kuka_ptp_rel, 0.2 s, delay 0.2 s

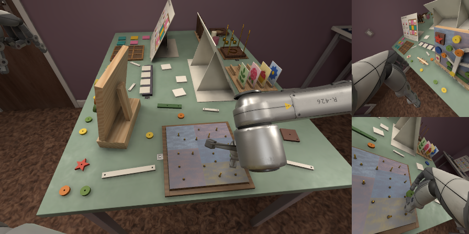R joints 84 47 -80 136 -126 100 -63, 440 -99 54, 0 0 -100, 98 -21 0, 11, tips 17 33 122, 18 72 123, 7 48 73, -11 45 65. L joints 6 83 34 124 86 -96 32, 469 515 298, 0 0 -100, -100 0 0, 73, tips 9 10 133, 16 -112 134, 6 -47 80, -11 -44 71. Torso joints 616. Base. Head 12 46. Camera 133 19 515, 68 15 -72, 21 -98 0

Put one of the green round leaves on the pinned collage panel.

R: PTP_REL {A1 -0.55, A2 -0.50, A3 -0.55, A4 -0.32, A5 -0.93, A6 -0.08, A7 0.17}
R: GRIP(0.0)
L: GRIP(73.0)
